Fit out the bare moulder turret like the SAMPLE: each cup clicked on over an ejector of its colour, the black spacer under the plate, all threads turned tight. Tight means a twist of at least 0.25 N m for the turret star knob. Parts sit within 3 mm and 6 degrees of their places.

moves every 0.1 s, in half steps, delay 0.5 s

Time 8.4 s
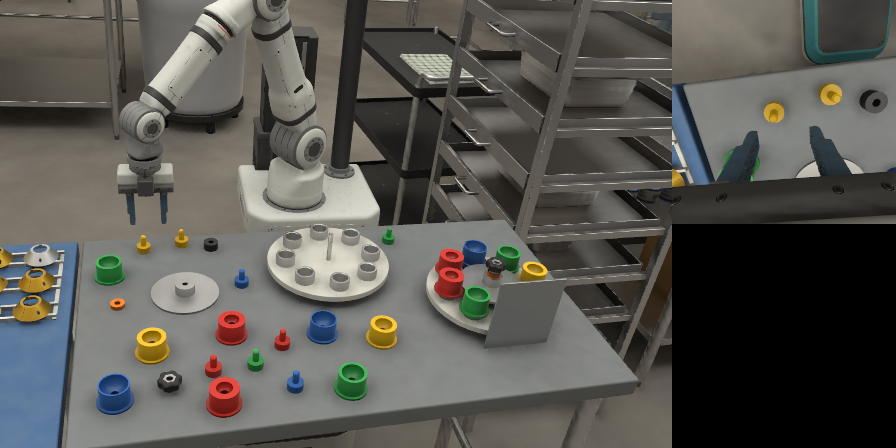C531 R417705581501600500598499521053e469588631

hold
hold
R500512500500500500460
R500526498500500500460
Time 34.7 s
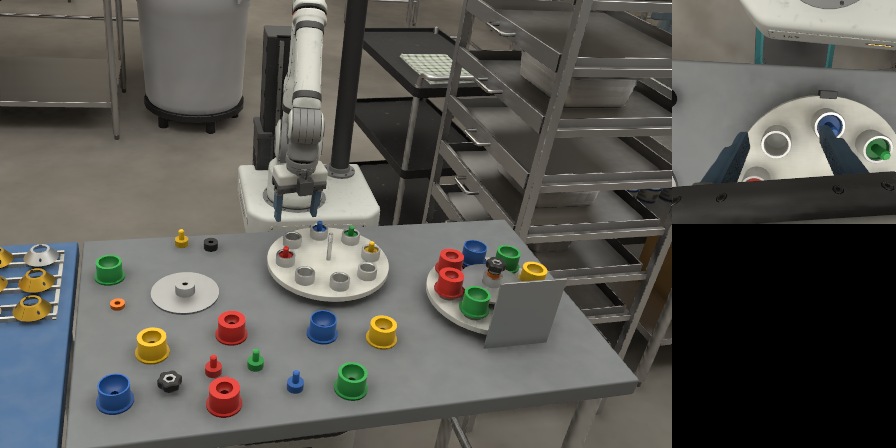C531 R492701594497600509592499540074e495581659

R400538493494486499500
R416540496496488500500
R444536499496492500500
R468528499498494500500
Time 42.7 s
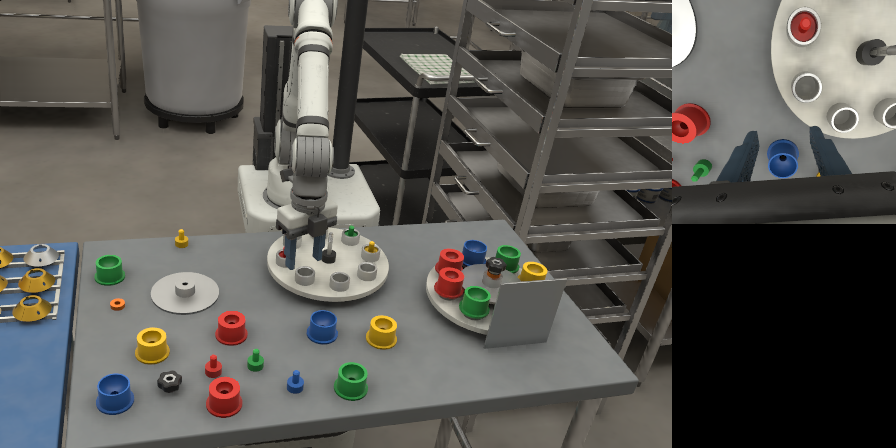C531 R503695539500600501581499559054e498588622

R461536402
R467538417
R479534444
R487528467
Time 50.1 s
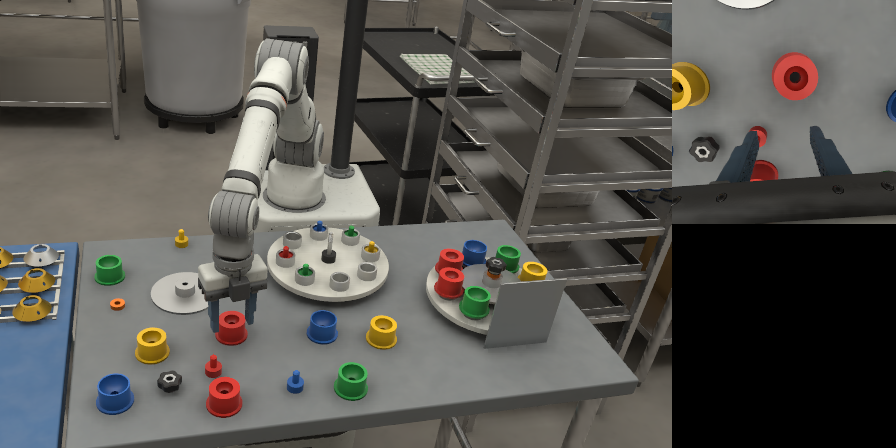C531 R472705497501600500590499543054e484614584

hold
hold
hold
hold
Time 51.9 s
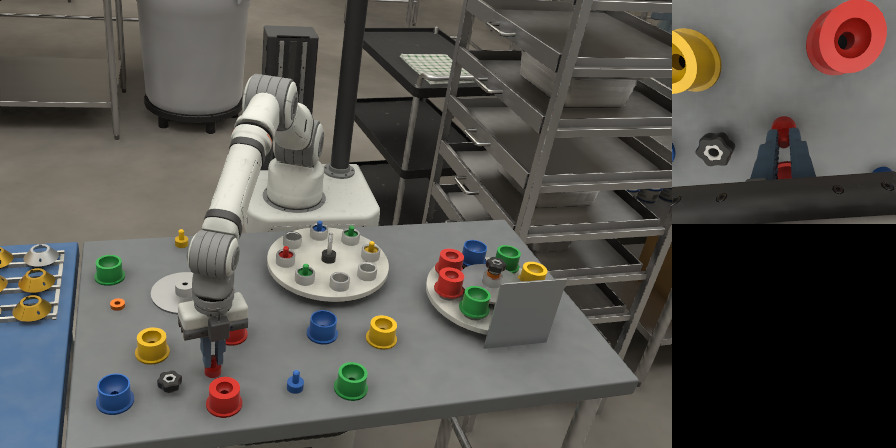C531 R468716490500600500591500541011e482625576

R529442597
R533452605
R532464609
R532470611
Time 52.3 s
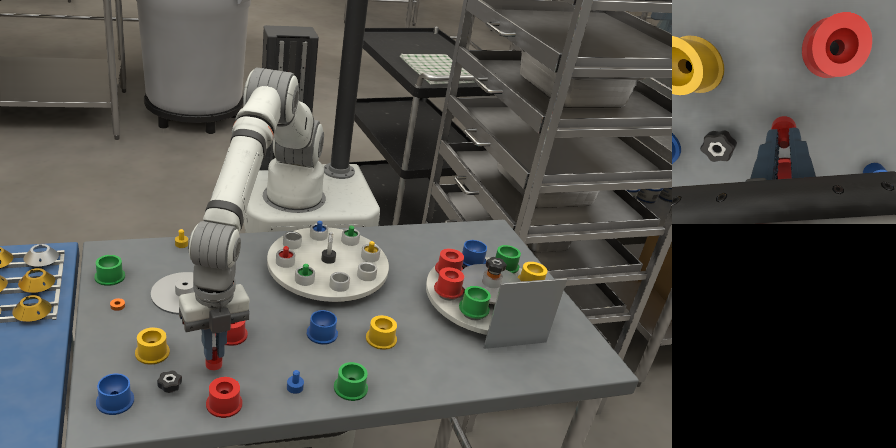C531 R469710493500600500591500541011e483619580

R534474613
R534478613
R536482614
R534486613
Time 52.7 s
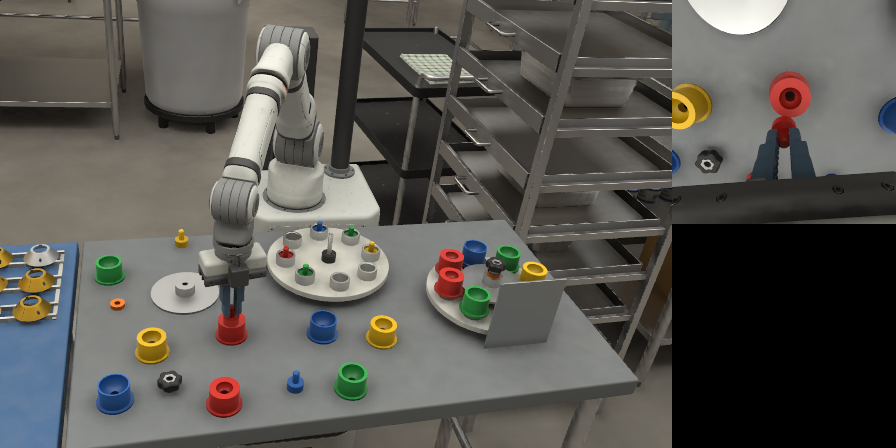C531 R474701511500600499591500541011e486605593

R534490613
R534492613
R536494614
R534498613
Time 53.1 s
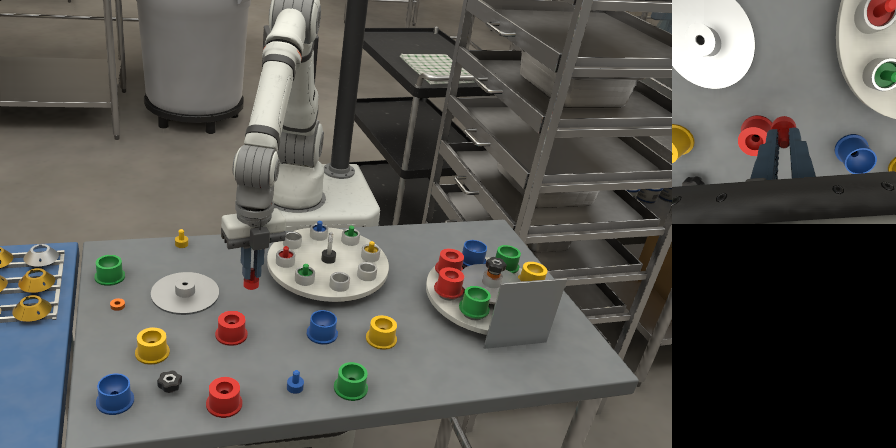C531 R482696536500600499591500541011e491590617

R534504613
R534512612
R531520599
R525526583
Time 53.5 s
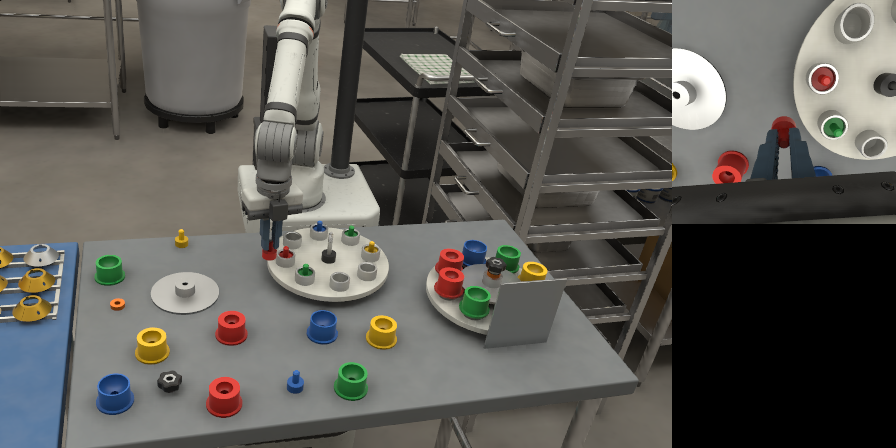C531 R489694559500600499591500541011e494583637

R515530554
R509528529
R503518510
R502506502
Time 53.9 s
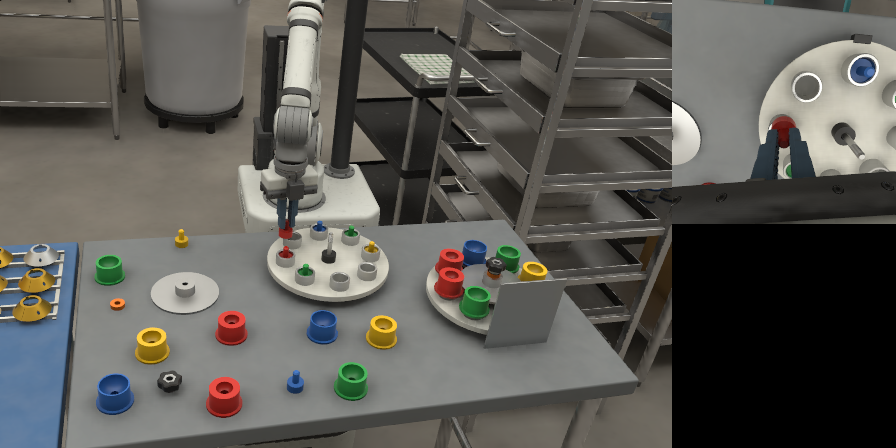C531 R495696581500600500591501541011e495581656

hold
hold
hold
R498504498
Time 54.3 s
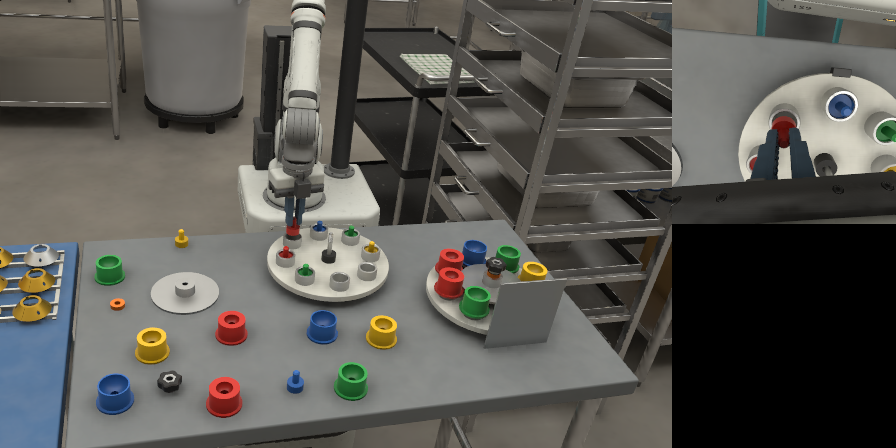C531 R497701589500600500591500541011e495581659

R498510498
R500522498
R500530500
R500532500
R500526500
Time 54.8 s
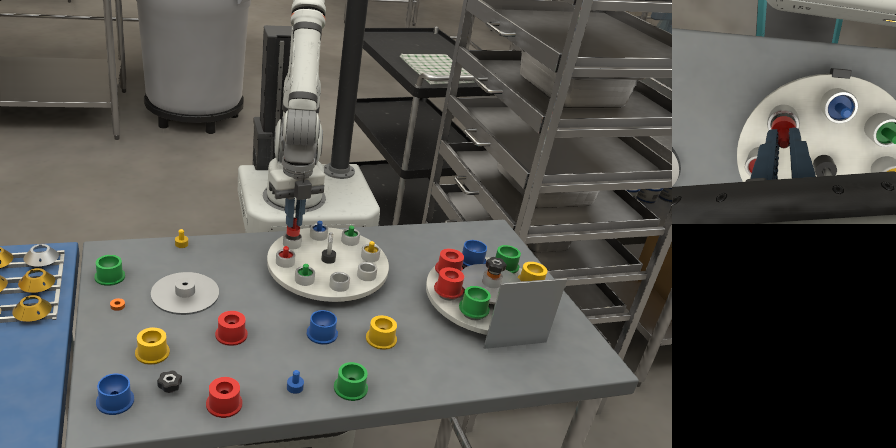C531 R497701589500600500591500541011e495581659

R500514500
hold
R500500500
hold
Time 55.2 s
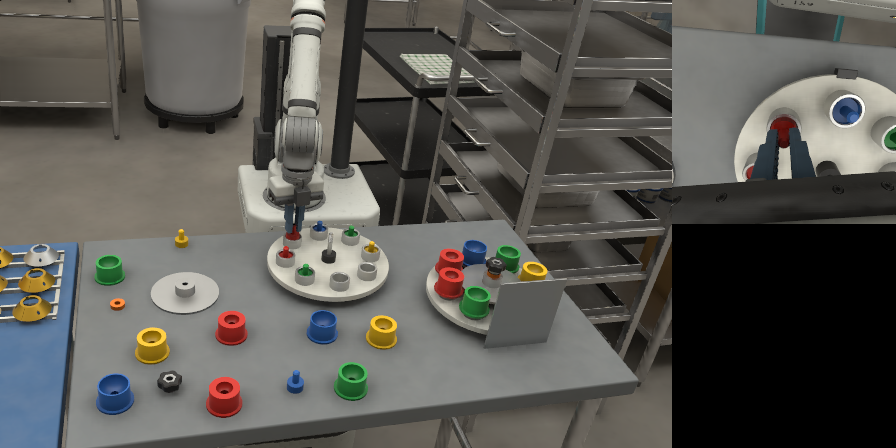C531 R497706589500600500591500541011e495581655

hold
R500498500500500500540
R500496500500500500540
R500496500500500500540
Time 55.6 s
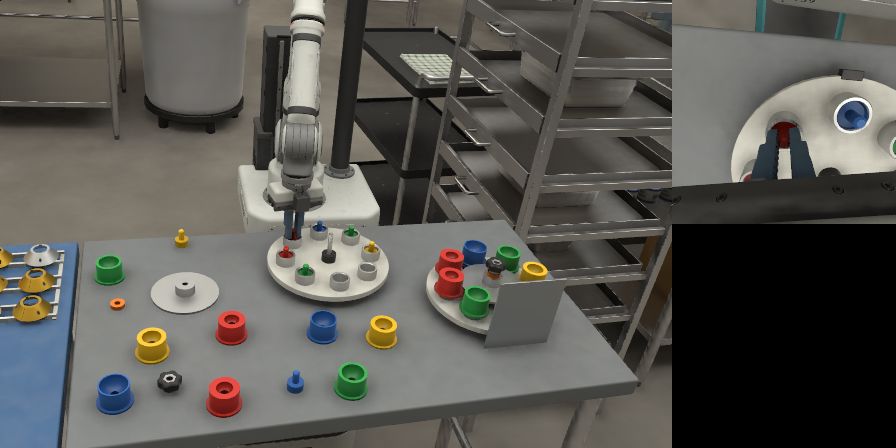C531 R497709589500600500591500541011e496581652

R500496500500500500540
R500496500500500500540
R500490500500500500540
R500476500500500500540
R496464500500500500539
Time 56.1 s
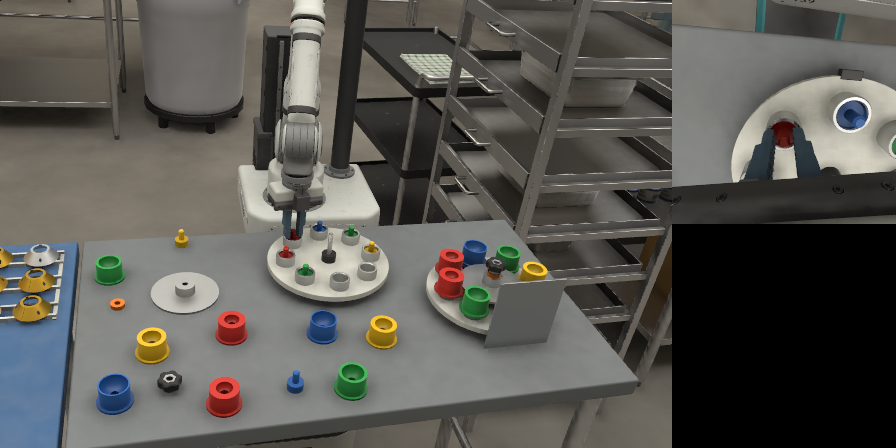C531 R497708589500600500591500541023e496581652

R475460492
R449464483
R420474469
R401484465
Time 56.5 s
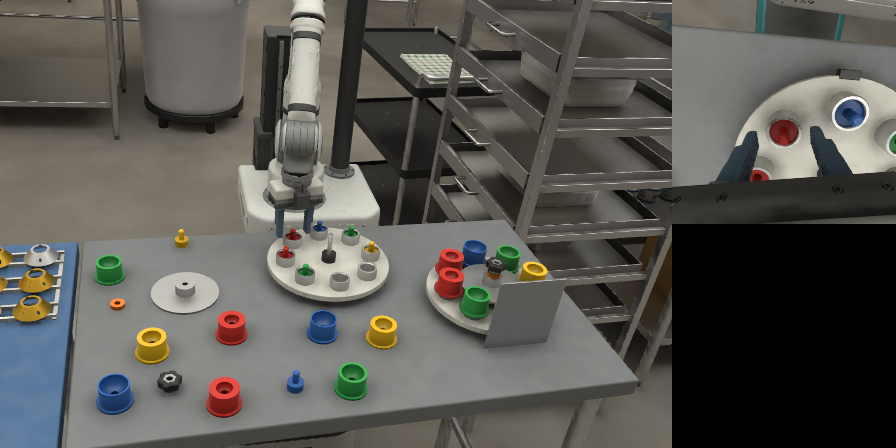C531 R497706588500600500591500541064e495581654

R389492460
R387498460
R387502460
R387504462
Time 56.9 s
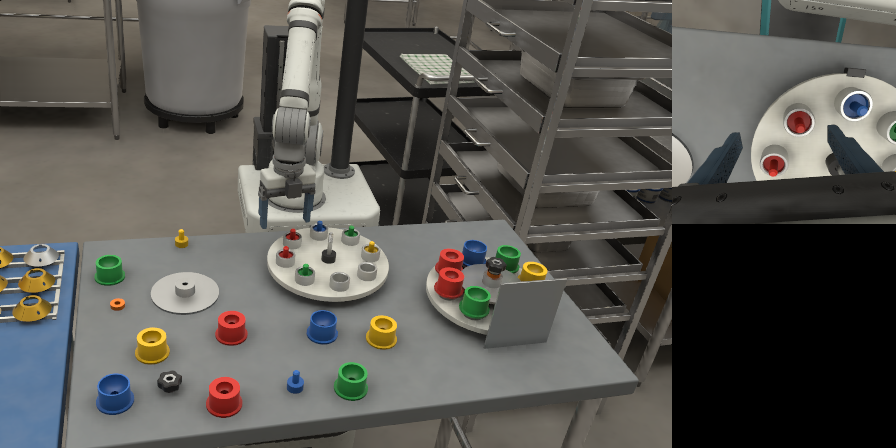C531 R489699585500600500591500541094e495581657

R387506460
R387508460
R387510460
R387512460
